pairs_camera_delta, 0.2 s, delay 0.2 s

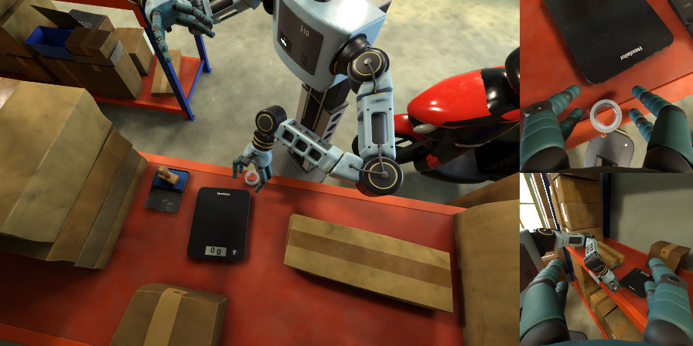R -176 -328 607, 65 74 -14, -75 61 -27, 112, tips 19 -66 131, 19 66 131, -19 66 131, -19 -66 131. L -35 20 800, -30 74 60, -83 -51 22, 69, tips 19 42 131, 19 -43 131, -19 -42 131, -19 42 131. Camera 771, 0 -39 -92

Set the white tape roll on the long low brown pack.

R: position x=+0 y=+0 z=+0 rotation rx=+0.0 ry=+0.0 rz=+0.0 | L: position x=+1 y=+1 z=+1 grip=-24 thumb thumb_x=+0 thumb_y=-13 thumb_z=+0 index index_x=+0 index_y=+16 index_z=-1 middle middle_x=+0 middle_y=+16 middle_z=-1 ring ring_x=+0 ring_y=-16 ring_z=-1
